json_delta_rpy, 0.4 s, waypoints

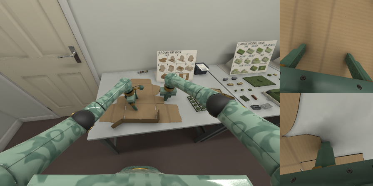R 583 -200 813, 0 -1 -100, 0 -100 1, 0. L 543 28 817, -1 -31 -95, -100 2 0, 95. Base. Head 0 49. Camera 132 0 1400, 66 0 -75, 0 -100 0

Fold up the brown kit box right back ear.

{"right": {"position": {"x": 0.3, "y": 1.3, "z": -1.6}, "rotation": {"roll": 0.7, "pitch": 0.5, "yaw": 0.0}}, "left": {"position": {"x": -2.8, "y": 1.5, "z": -16.4}, "rotation": {"roll": 0.4, "pitch": -0.1, "yaw": 0.0}, "grip": 0.87}, "base": {"forward": 0.0, "left": 0.1, "turn_left": 0.0}}
